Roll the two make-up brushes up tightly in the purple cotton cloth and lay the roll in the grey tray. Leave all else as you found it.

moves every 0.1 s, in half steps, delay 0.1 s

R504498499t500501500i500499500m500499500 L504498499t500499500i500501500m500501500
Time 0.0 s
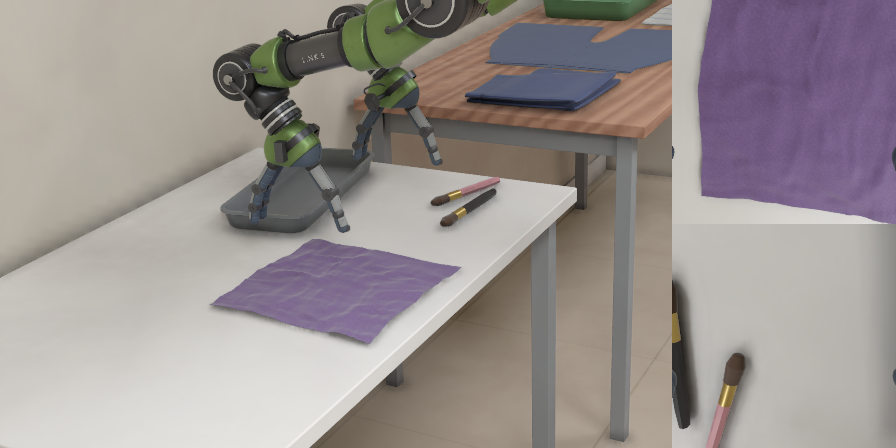C522 R515652722500600500411500546126t500425646i512574647m488574647e578567707 L474652652500600500589500454126t500575645i512426647m488426647e531566622

R502500502499496504500t500509500i500491500m500491500 L502500500504504501500t500491500i500509500m500509500
R501506504497492508500t500512500i500488500m500488500 L498502500508508503500t500488500i500512500m500512500
R498514510495482519500t500511500i500489500m500489500 L494510501517518508500t500489500i500511500m500511500
R494522517492470529500t500510499i500490499m500490499 L490516501528530510500t500489500i500511500m500511500
R495530521490456540500t500511500i500489500m500489500 L488522502539544515500t500489500i500511500m500511500
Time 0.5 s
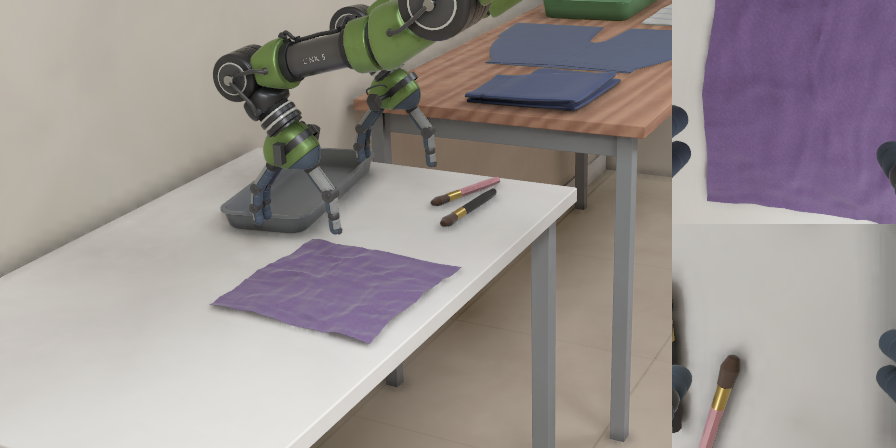C522 R515653723496600498410497543109t500436646i512562647m488562647e580568707 L473653652499600504587503450110t500564646i512437647m488437647e531567621

R495534523489444548500t500511500i500489500m500489500 L484524502545558518500t500489500i500511500m500511500
R499532522491436550500t500512500i500488500m500488500 L488524502545566520500t500489500i500511500m500511500
R505528518495430549500t500511500i500489500m500489500 L494520501543572520500t500489500i500511500m500511500
R512520510499428547500t500511500i500489500m500489500 L502516500540572522500t500489500i500511500m500511500
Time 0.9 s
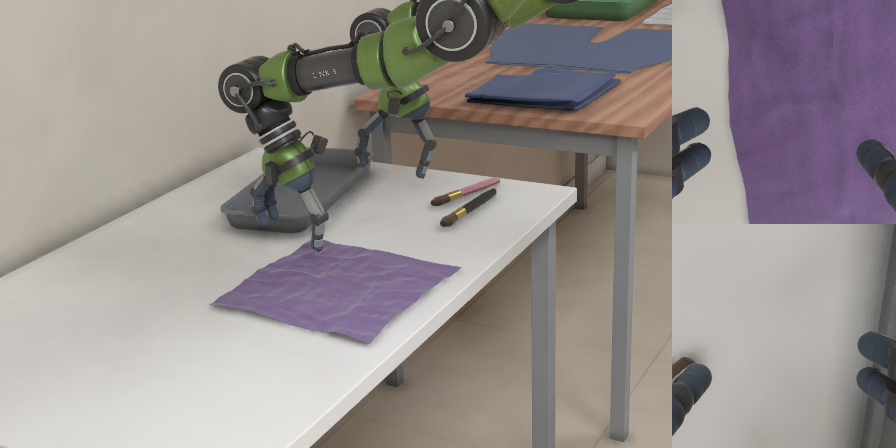C522 R513658726474596488404476517084t500449646i512550647m488550647e589575708 L470657653495596528568524431085t500552646i512450647m488450647e537573615

R517516504500426542500t500511500i500488500m500488500 L508512499534574523500t500489500i500511500m500511500
R522510499503428536500t500512500i500488500m500488500 L516508498528572524500t500489500i500512500m500512500
R527506494507428531500t500512500i500488500m500488500 L520506497522572523500t500488500i500512500m500512500
R530502487510430527500t500512500i500488500m500488500 L526506498517570522500t500488500i500512500m500512500
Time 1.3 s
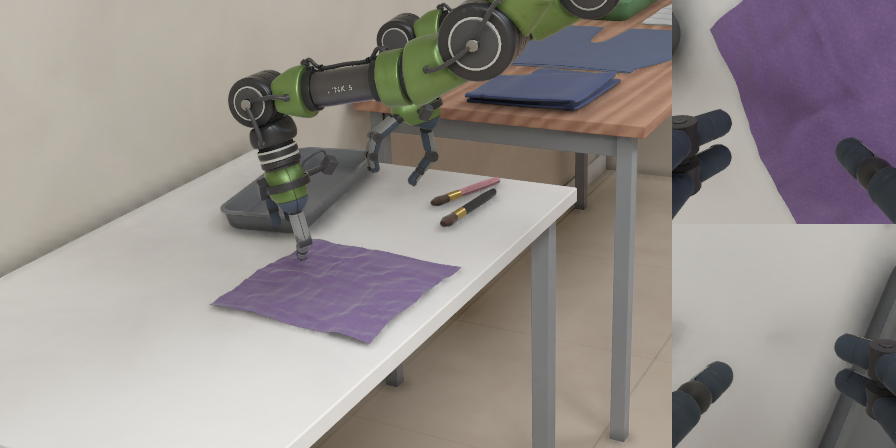C522 R514662727459587473414453480057t500462646i512536647m488536647e599581706 L471659654500588548532546417059t500538646i512463647m488463647e543578610

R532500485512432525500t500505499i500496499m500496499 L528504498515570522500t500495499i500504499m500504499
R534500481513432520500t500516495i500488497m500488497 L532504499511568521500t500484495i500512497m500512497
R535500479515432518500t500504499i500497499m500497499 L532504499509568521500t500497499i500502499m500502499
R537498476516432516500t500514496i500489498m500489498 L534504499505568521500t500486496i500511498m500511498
